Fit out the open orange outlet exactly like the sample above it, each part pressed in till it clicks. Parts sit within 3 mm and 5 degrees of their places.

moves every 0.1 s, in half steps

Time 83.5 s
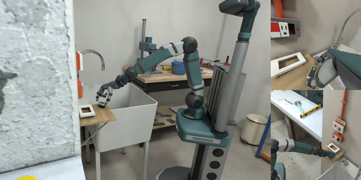C519 R452598475471584454416500554036t515512625i515582626m507543574e571513490

R500512500
hold
hold
Rt501506500i500495500
hold
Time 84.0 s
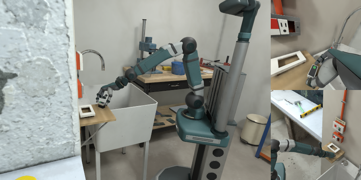C519 R452600475471584454416500554032t515514625i515579626m507543574e570513490

Rt500506500i500495500
Rt500504500i500494500
Rt500504500i500495500
Rt500504500i500494500
Rt500501499i500498499
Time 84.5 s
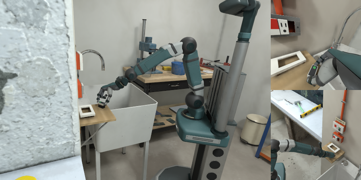C519 R452600475471584454416500554026t515518625i515574626m507543574e570513490

Rm500500499
R500500500502498499500
R500500500509492494500t500502500m500500498
R497498499516484491500
R497498497523478489500
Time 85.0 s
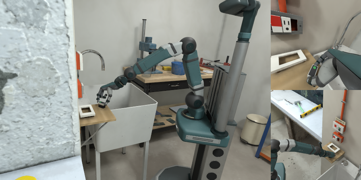C519 R452600475476588458413500549026t515518624i515574625m507543572e569514490

R496500495525472488500
R496500495526470490500
R497500497527470491500
R497498497526470494500
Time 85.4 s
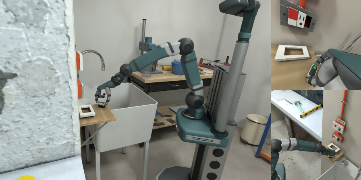C519 R452600474490595471405499531026t515518624i515574625m507543572e566515489

R496500495524468495500
R498500494525468497500
R500500496525466499500
R500500496523466499500
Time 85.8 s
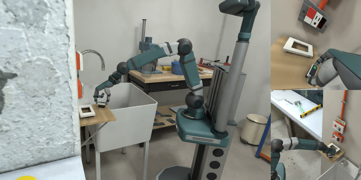C519 R452600474499600491400499504026t515518624i515574625m507543572e563516489

R500502494524468501500
R500502494522466502500
R500500496523466504500
R500502496524468506500
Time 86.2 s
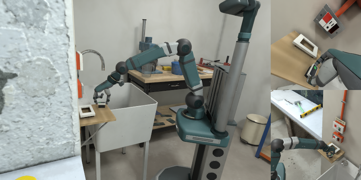C519 R452600474498600506402499482026t515518624i515574625m507543572e563516488

R502502495523468508500
R504502494523468508500
R505502496523468510500
R503502497522472511500
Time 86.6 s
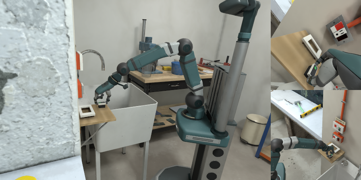C519 R452601474487596524411499455026t515518624i515574625m507543572e564515488

R503502497517478510500
R501502497509488505500
R500500500503496501500
R500500500
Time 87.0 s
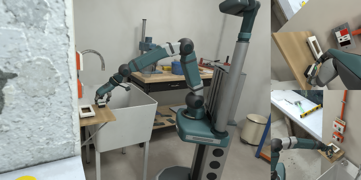C519 R452601473480593530416499446026t515518624i515574625m507543572e565515487

R500500500500500500500
Rt500504499i501497500
Rt500508499i501493500m500500498
R500498500t500511498i501490499m500500497
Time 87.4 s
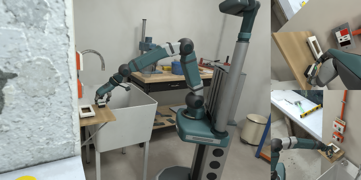C519 R452601473480593530416499446026t515518624i515574625m507543572e565515487

R500482500
R500466500498500505500t500511498i501489498m500500497
R499456496492504518500m500500497
R498456494487506531500m500500497
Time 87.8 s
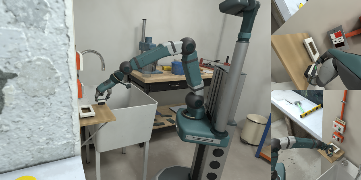C519 R452596473477593529416496446024t515519624i515574625m507543568e569514488

R497464493482508542500m500500497
R496472491478508548500
R496474489477508550500t501511499m500501498
R496474489475506551500
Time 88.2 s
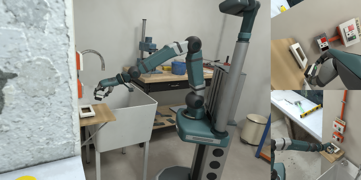C519 R450587471446582517421457456024t514519624i515574625m507544564e576512489

R496476489474504549500
R494478490474502549500
R491480488475500551500
R491480488473498552500
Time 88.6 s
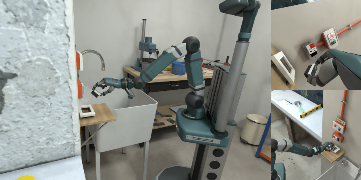C519 R448581468420559505442424469025t514519624i515574625m507545564e572513488

R491480488472498550500
R491480488474496549500
R489480487475494551500
R487482488475492551500
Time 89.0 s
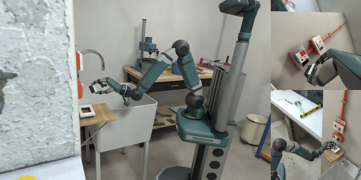C519 R446575466405530495471406482025t514519624i515574625m507545564e557519485

R482484488478492543500
R477488485484492535500
R472492483489494522500
R471498486496496510500
